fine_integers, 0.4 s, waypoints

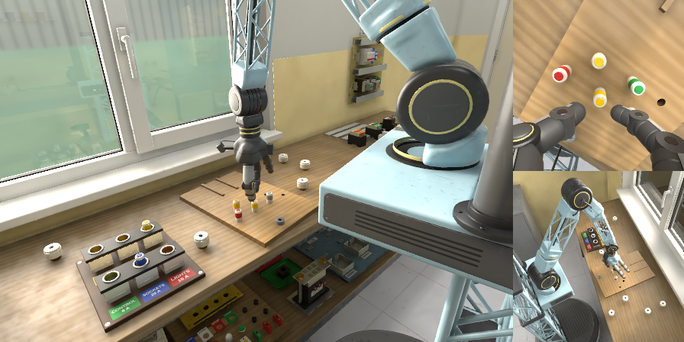R 516 15 96, 0 0 -100, 45 -89 0, 30, tips 0 -28 176, 30 125 157, 0 25 178, -30 124 157. Camera -50 644 544, 60 -69 -41, -77 -64 -5
51551,1489,9555,-30525,-7316,12,3035,0,-2817,17582,3034,12491,15676,0,2548,17849,-3034,12428,15687

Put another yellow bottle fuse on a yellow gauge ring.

51680,1340,6155,-30573,-7237,12,3019,0,-2857,17575,3034,12494,15656,0,2629,17846,-3034,12314,15812
